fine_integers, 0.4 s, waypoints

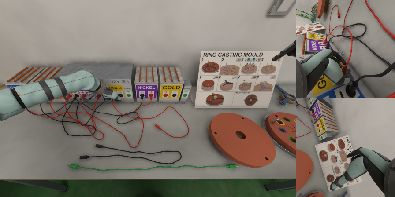R 471 -410 343, 11 -27 -96, 93 36 0, 61, tips 13 -11 103, 13 89 104, 5 37 63. L 621 196 46, 40 19 -90, 0 98 21, 10, tips 14 -24 90, 14 -56 91, 6 -37 62. Base. Head 0 34. Camera 185 -1 506, 70 0 -72, 0 -100 0
47072,-41005,34306,16281,23829,-2440,6085,1284,-1063,10322,1304,8886,10391,504,3679,6254,62130,19575,4591,544,27138,2838,984,1410,-2371,9044,1446,-5553,9148,555,-3676,6195,0,0,0,1,6002

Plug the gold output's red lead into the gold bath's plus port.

47154,-37157,31809,13408,25183,-2074,4030,1296,433,9711,1307,7322,9599,482,3636,6319,59676,19618,7913,52,27177,2837,882,1466,-2440,9056,1444,-5448,9137,555,-3697,6237,3,2,-2,10,6002
